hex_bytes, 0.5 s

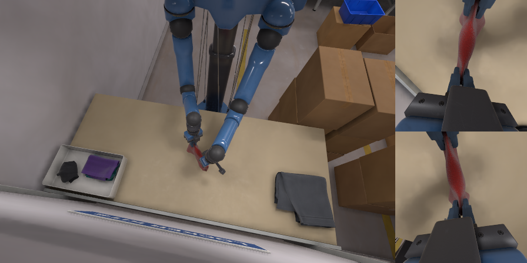R -22 1038 395, -3 98 -21, -85 -14 -50, 11. L 45 1038 282, -20 98 8, 85 13 51, 11. Base. Camera 1186, 0 91 42, 100 0 0

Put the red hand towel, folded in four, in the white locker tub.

903AD675B6F28AA4A7EBF7866C26CCA1D764544EB3800800800
